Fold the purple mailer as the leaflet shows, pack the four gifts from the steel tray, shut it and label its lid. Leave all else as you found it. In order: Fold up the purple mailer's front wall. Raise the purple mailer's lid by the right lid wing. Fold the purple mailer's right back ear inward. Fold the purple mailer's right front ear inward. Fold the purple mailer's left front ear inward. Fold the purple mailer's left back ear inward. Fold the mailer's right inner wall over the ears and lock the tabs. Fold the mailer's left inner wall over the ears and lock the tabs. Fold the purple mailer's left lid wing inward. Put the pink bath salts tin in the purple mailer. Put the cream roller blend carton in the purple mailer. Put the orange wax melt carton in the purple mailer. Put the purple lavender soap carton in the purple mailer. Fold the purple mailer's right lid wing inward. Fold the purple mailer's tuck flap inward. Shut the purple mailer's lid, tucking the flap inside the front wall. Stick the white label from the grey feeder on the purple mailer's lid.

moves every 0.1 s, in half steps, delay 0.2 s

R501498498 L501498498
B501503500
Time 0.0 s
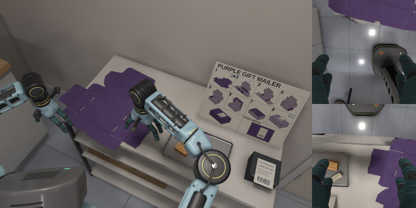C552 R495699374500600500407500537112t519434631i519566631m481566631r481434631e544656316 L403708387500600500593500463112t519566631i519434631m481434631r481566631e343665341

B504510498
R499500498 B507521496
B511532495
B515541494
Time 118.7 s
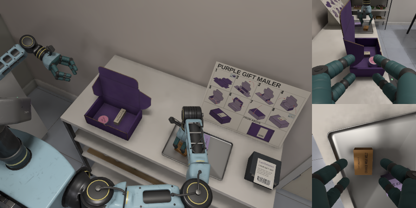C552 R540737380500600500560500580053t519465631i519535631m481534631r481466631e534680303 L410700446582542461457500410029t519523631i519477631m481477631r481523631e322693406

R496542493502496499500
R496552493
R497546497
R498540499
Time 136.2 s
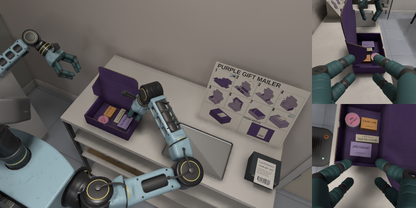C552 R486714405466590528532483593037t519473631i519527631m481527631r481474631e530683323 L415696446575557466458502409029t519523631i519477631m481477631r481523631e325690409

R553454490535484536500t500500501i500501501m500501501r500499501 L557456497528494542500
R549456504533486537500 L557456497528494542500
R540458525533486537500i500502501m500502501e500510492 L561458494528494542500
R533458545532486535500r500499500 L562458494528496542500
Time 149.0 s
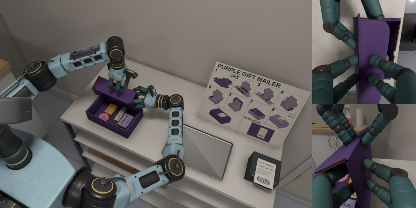C552 R479716429408518534534496594003t519485628i519504628m481508627r481490628e518704334 L467702430500600500454500411015t519515629i519484629m481484630r481515629e396667410

R499496496511504495500t500500501i500499500m500499500r500499500 L496500499t500503501i500500501m500499500
R498496494516508491500t500498500i500502500m500502500r500498500 Lt500503501i500499501r500504502
R498498494520510490500t500496500i500504500m500504500r500497500 Lm500499501r500504502
R498498492518508491500t500491500i500514500m500510501r500491500 Lt500500501i500498500r500502502
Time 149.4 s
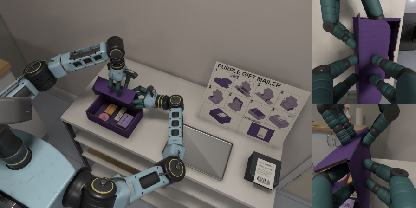C552 R479715429408518536535492593006t519484629i519506629m481509627r481488629e518704333 L467702430500600500454500411020t519519630i519483630m481483630r481517629e396667410

R498500494511506495500t500490502i500519502m500512503r500488502 Lm500498500r500502501
R498502494506506498500t500495502m500511503r500487502 L498502501m500499500
R498502494502506499500i500509502m500508503r500490502 Li500499500m500499500
R499502490500506500500i500503501r500495501
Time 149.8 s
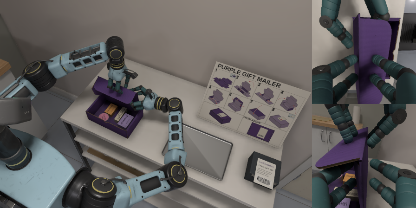C552 R479715428411518542539482590030t519475630i519520630m481519629r481477630e520705329 L467702430500600500454500411022t519520631i519481631m481481631r481518630e396667410

R501500487500506500500r500501500 Lm500499500
R508500483501506502500m500502500 Li500499500
R515500479501506502500t500500501 Lt500501500
R530502471501506502500e516496467
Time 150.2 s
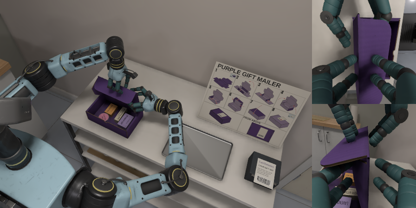C552 R479716426413518545542482589036t519474631i519526631m481525631r481472631e521706325 L467702430500600500454500411022t519520631i519481631m481481631r481519630e396667410

R548502462500506500500e520490459
R564502454e521488455
R579500448500502500500t500500499e520488457
R574500459505498495500t500496499i500504500m500504500r500497500
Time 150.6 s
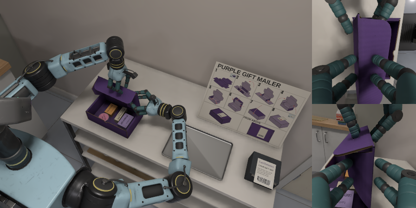C552 R485716421414517549546482587036t519474632i519526631m481526631r481473631e524706319 L467702430500600500454500411024t519520631i519480631m481480631r481519630e396667410

R557502483514490484500
R536504505522484473500t500497500
R526504518524480467500
R520506521526480464500
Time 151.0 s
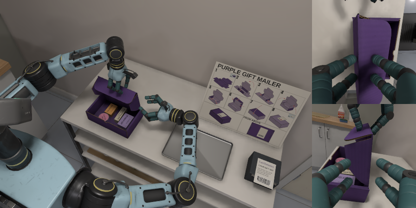C552 R497716416414519548543476587042t519471631i519529631m481529631r481471631e526704314 L467702429500600500454500411024t519520631i519480631m481480631r481519630e396667410

R520504521526480464500
R520506521528482464500 Lt500499500i500501500m500501500
R520504521528482464500
R518506522528482464500
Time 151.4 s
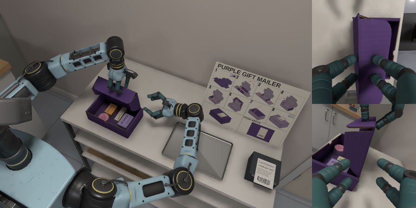C552 R501718419414530541526456586043t519470631i519529631m481529631r481471631e525702322 L467702430500600500454500411024t519520631i519480631m481480631r481519630e396667410

R518506522526482466500
R518506522526482466500
R516506523526480464500 Lm500499500
R513506524528480464500 Li500499500
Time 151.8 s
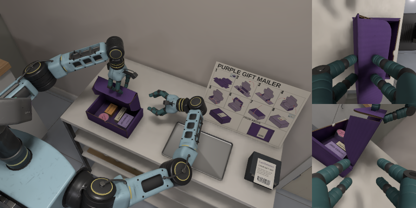C552 R505719423417540538507440580043t519470631i519529631m481530631r481471631e523698330 L467702430500600500454500411023t519520631i519481631m481481631r481519630e396667410

R507508527528480464500
R500512529528482464500
R490514534526482464500 Lt500501500
R477518539526482464500
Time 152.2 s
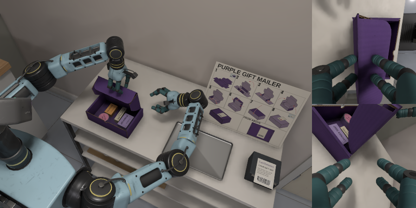C552 R508721427422551535485429569043t519470631i519529631m481530631r481471631e521695336 L467702430500600500454500411023t519520631i519480631m481480631r481519630e396667410

R462522545528482464500e481490530
R451526550528482464500 Lt500499500i500501500m500501500r500499500
R446528552528482466500 Lt500498500i500503500m500503500r500497500
R442528553528482466500 Lt500497500i500504499m500504499
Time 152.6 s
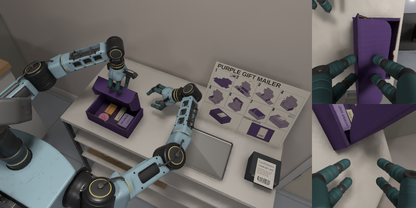C552 R504725434430561536463425554043t519470631i519530631m481530631r481471631e518693341 L467702430500600500454500411024t519520631i519480631m481480631r481519630e396667410

R442528555528482466500 Lt500498500i500505499m500505499
R450524545523484471500 Lt500499500i500504500m500503500r500499500
R468514527514490482500 Li500503500
Li500502500m500502500
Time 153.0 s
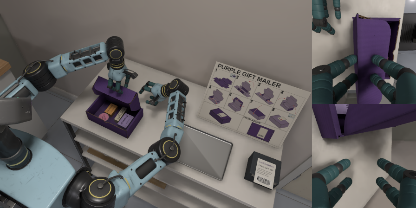C552 R496730443438568539443427537043t519470631i519530631m481530631r481471631e513693346 L467702430500600500454500411022t519520631i519482631m481482631r481519631e396667410

Lt500499500i500501500m500501500r500499500
Lr500500501
Lt499500500
R493504496
R473532483494494502500
